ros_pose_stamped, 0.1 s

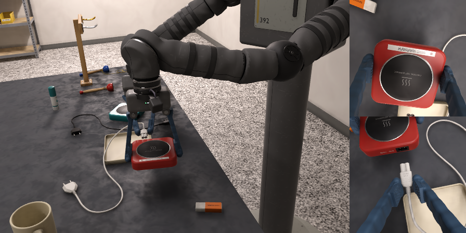R 604 -106 102, 40 51 -76, 78 -62 0, 17. L 672 17 109, 5 7 -100, 78 -62 0, 110. Camera 1120 596 565, -60 -66 -44, -72 69 -6
right_pose: {position: {x: 0.6040, y: -0.1058, z: 0.1016}, orientation: {x: -0.845, y: -0.409, z: -0.309, w: 0.150}}
right_gripper: {position: 0.0167}
left_pose: {position: {x: 0.6724, y: 0.0170, z: 0.1092}, orientation: {x: -0.899, y: -0.436, z: -0.040, w: 0.019}}
left_gripper: {position: 0.1098}

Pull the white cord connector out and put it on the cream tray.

right_pose: {position: {x: 0.6035, y: -0.1107, z: 0.1018}, orientation: {x: -0.841, y: -0.427, z: -0.299, w: 0.146}}
right_gripper: {position: 0.0005}
left_pose: {position: {x: 0.6731, y: 0.0149, z: 0.1062}, orientation: {x: -0.908, y: -0.416, z: -0.040, w: 0.018}}
left_gripper: {position: 0.0980}
